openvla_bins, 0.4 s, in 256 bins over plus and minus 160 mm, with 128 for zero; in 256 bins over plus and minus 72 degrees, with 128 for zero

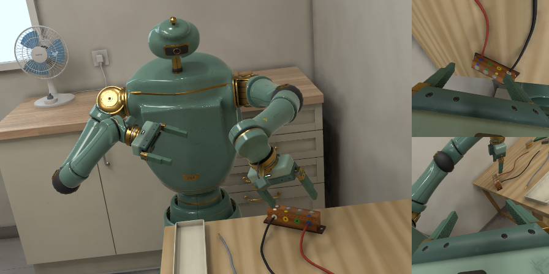R -89 32 1469, 94 26 -23, -35 67 -65, 110. L 216 154 1235, 56 73 40, -76 25 60, 110. Camera 708, -11 -93 -35

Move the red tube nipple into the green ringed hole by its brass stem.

128 128 128 128 128 128 255 132 140 113 129 127 127 255
